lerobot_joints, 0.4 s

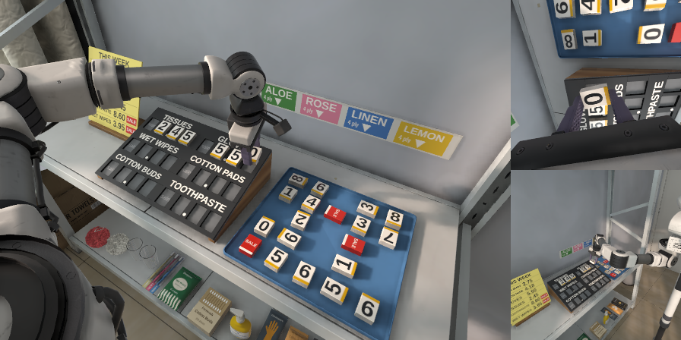R joints -68 100 91 108 93 77 39, 762 127 141, 25 6 -97, -95 -16 -26, 45. Torso joints 575. Base. Camera 277 -149 567, 66 36 -66, 50 -87 2
{"j1.pos": -67.9, "j2.pos": 100.3, "j3.pos": 90.8, "j4.pos": 107.7, "j5.pos": 92.5, "j6.pos": 77.2, "j7.pos": 39.2, "grip.pos": 41, "t1.pos": 575.3, "forward.pos": 0.0, "left.pos": 0.0, "turn_left.pos": 0.0}

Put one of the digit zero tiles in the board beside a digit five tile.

{"j1.pos": -69.4, "j2.pos": 99.2, "j3.pos": 92.7, "j4.pos": 107.9, "j5.pos": 94.8, "j6.pos": 75.0, "j7.pos": 50.6, "grip.pos": 35, "t1.pos": 575.4, "forward.pos": 0.0, "left.pos": 0.1, "turn_left.pos": 0.0}
